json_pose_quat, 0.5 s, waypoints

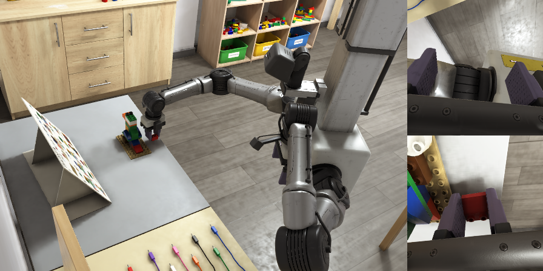R 591 -329 43, 0 0 -100, -80 -59 0, 30. L 199 222 427, 1 1 -100, 1 -100 -1, 94. Base. Camera 526 1004 1182, -9 -76 -64, -99 2 11
{"right": {"position": [0.591, -0.329, 0.043], "rotation": [0.000, -0.893, 0.451, 0.000], "gripper": 0.030}, "left": {"position": [0.199, 0.222, 0.427], "rotation": [0.006, -1.000, -0.005, -0.003], "gripper": 0.094}, "base": [0.000, 0.000, 0.000]}

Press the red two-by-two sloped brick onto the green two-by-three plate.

{"right": {"position": [0.593, -0.330, 0.104], "rotation": [0.001, -0.972, 0.236, -0.001], "gripper": 0.000}}
